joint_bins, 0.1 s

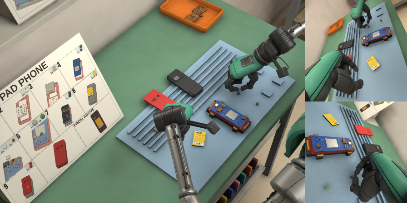R joints 81 58 -105 124 46 -42 39, 398 -87 24, 0 0 -100, 72 70 0, 0, tips 18 35 106, 19 55 108, 7 44 67, -9 41 60, -21 40 54. L joints 29 67 -33 120 86 -62 -29, 407 193 90, 0 -1 -100, -42 91 -1, 13, tips 15 -27 124, 15 -67 125, 6 -44 75, -10 -40 66, -21 -39 60. Torso joints 299. Base. Camera -29 835 1180, 41 -48 -78, -77 -64 -1

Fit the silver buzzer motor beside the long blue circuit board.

128 129 128 128 129 128 127 0 128 128 128 128 128 128 128 128 128 128 128 128 128 128 128 128 128 128 128 128 128 128 35 128 128 128 128 128 128 128 128 128 128 128 128 128 128 128 128 128 128 128
